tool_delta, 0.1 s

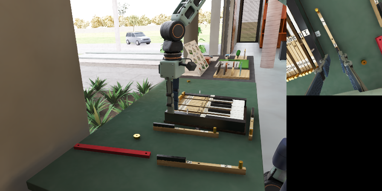R 100 311 765, 0 100 0, -52 0 -85, 29. Base. Camera 405, -2 32 95, 100 5 0

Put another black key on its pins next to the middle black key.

R496515523499499481500 B500500500
